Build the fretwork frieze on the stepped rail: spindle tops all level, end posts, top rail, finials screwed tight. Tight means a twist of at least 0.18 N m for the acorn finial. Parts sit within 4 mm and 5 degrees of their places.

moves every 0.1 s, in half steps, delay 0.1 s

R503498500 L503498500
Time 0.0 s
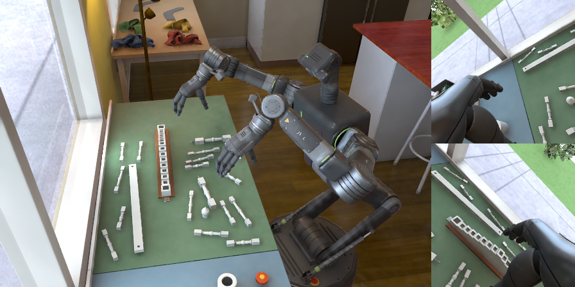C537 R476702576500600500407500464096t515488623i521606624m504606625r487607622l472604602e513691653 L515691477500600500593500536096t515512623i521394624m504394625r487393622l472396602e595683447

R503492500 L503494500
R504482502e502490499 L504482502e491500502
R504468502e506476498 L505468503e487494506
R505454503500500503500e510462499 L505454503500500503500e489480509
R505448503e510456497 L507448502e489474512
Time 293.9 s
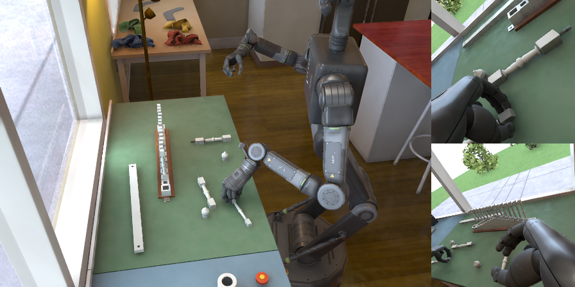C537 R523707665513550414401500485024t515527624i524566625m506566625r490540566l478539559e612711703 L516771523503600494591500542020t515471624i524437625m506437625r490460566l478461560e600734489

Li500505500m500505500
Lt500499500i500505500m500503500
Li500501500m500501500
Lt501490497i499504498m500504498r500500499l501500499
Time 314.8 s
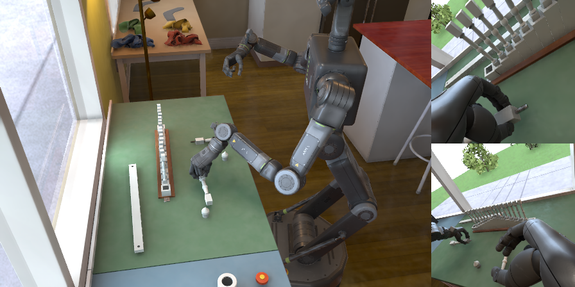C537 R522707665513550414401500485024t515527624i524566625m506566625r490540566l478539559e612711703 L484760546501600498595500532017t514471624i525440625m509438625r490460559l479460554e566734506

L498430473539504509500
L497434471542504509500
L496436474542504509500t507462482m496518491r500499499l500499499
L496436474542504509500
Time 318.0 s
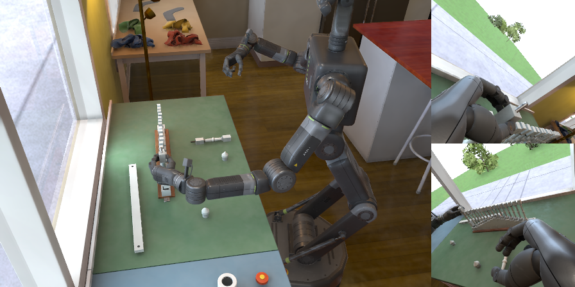C537 R522707665513550414401500485024t515527624i524566625m506566625r490540566l478539559e612711703 L449726530485507599599498515017t517470624i525439626m508439625r490457556l478458551e555728506

L501512504502500499500
L500510500
L502508499
L502504499
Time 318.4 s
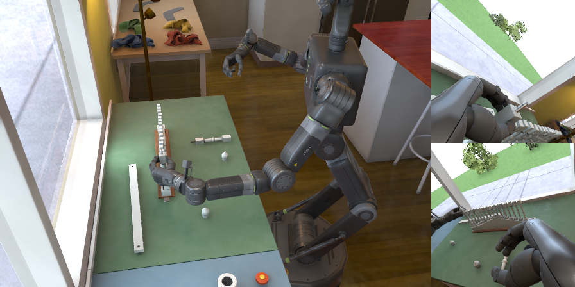C537 R522707665513550414401500485024t515527624i524566625m506566625r490540566l478539559e612711703 L449729530485507599599497515017t517470624i525439626m508439625r490457556l478458551e555728507

hold
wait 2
L500494497
L502484496
L502478490498500504500
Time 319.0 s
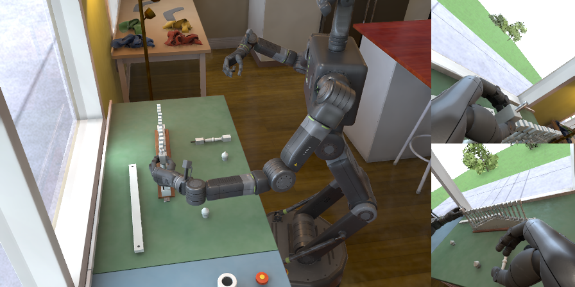C537 R522707665513550414401500485024t515527624i524566625m506566625r490540566l478539559e612711703 L449729530485507599599497515017t518470624i525439626m508439625r490457556l478458551e555728507

L502478487498500510500t504462482
L504486489
L502492493500500506500
hold
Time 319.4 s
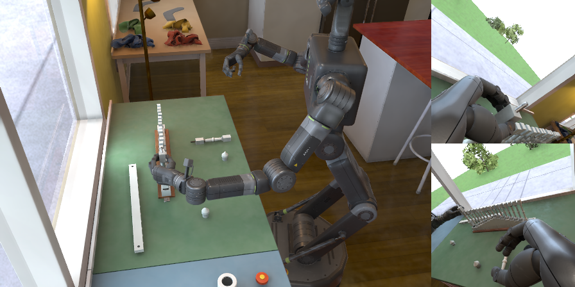C537 R522707665513550414401500485024t515527624i524566625m506566625r490540566l478539559e612711703 L449726529485507599599501515017t517470624i525439626m508439625r490457556l478458551e555728506

hold
hold
L501504504
L499510508502500499500
L499516508
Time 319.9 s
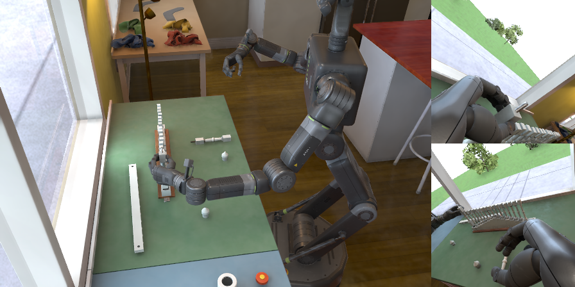C537 R522707665513550414401500485024t515527624i524566625m506566625r490540566l478539559e612711703 L449726529485507599599502515017t517470624i525439626m508439625r490457556l478458551e555728506

L500516506
L500514503
L500510500
hold
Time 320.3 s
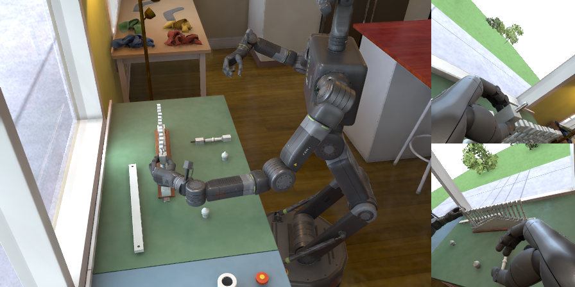C537 R522707665513550414401500485024t515527624i524566625m506566625r490540566l478539559e612711703 L449729530485507599599501515017t517470624i525439626m508439625r490457556l478458551e555728507

hold
L502502499499498498500
hold
hold
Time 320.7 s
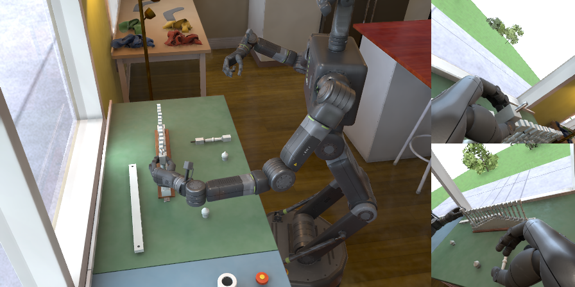C537 R522707665513550414401500485024t515527624i524566625m506566625r490540566l478539559e612711703 L449729530484507599599501516017t517470624i525439626m508439625r490457556l478458551e555728508

hold
L502506499t504461481i495522491m497518492
L502512499
L502520499498500501500
L502526499
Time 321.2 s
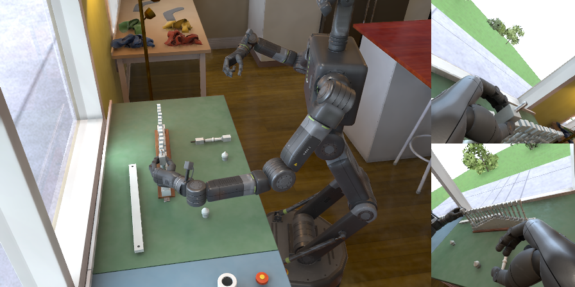C537 R523707665513550414401500485024t515527624i524566625m506566625r490540566l478539559e612711703 L449730530484507598599501516017t517470624i523438626m507438625r490457556l478458551e555728508

L503530500
L503530500
L501528502
hold
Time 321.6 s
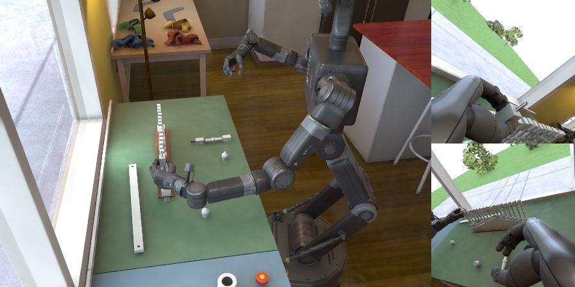C537 R523707665513550414401500485024t515527624i524566625m506566625r490540566l478539559e612711703 L449732530484507598599503516017t518470624i523438626m507438625r490457556l478458551e555728508

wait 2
L502512499
L502508499t501470488i498518493m499514493
L502502499t500489497i500506498m499505498
L503498500t500501500i500499500m500499500
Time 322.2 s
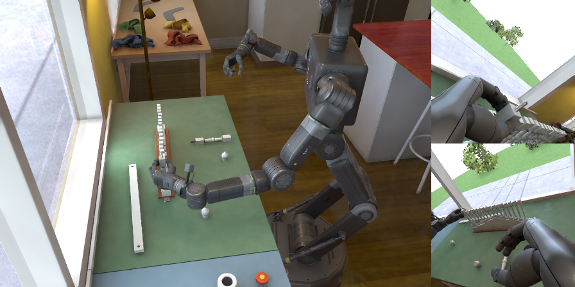C537 R523707665513550414401500485024t515527624i524566625m506566625r490540566l478539559e612711703 L449732530484507598599503516017t517470624i523438626m507438625r490457556l478458551e555728508

Lt500501500i499499500m500499500
L503498500t500501500i499498500m500499500
L502488499t500502500i499498500m500498500
L502476499t500505500i500494500m500495500r500501501l500501501
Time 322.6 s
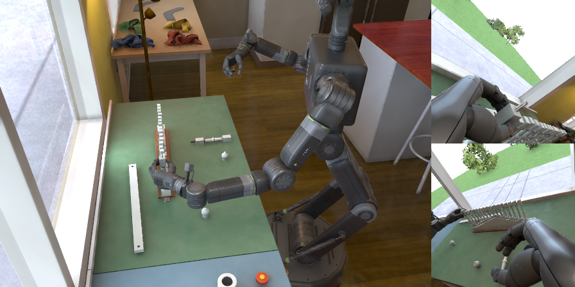C537 R522707665513550414401500485024t515527624i524566625m506566625r490540566l478539559e612711703 L449732530484508598599501516022t517472624i523435626m507436626r490457556l478458551e555729508

L502458499t499505500i500495499m500494499r500500503
L502450499t498497500i501506499m500505499r500503510l501503509
L502452499i501507500m500505500r500502509l501502508
L502462499t499495500
